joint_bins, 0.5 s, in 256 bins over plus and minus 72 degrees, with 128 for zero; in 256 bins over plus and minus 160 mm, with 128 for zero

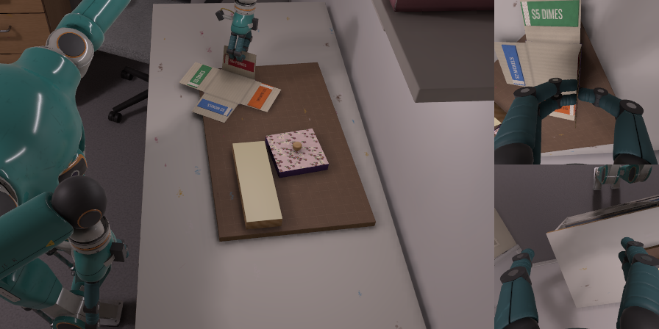R joints 61 122 -5 120 130 -100 -50, 336 -350 265, 0 0 -100, 0 100 0, 126, tips 0 -75 146, 12 74 147, -12 74 147. L joints 90 102 -69 79 -67 87 71, 468 529 87, -5 -16 -99, 32 93 -16, 0, tips 0 9 128, 12 -5 131, -12 -5 131. Torso joints 380. Base. Camera 584 -793 1106, -4 66 -75, 99 10 4

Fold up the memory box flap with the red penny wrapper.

128 128 128 128 128 128 128 255 128 128 128 128 128 128 128 128 128 141 108 124 112 115 142 63 0 128 128 128 128 128 129 128 128 128 128 128 128 128
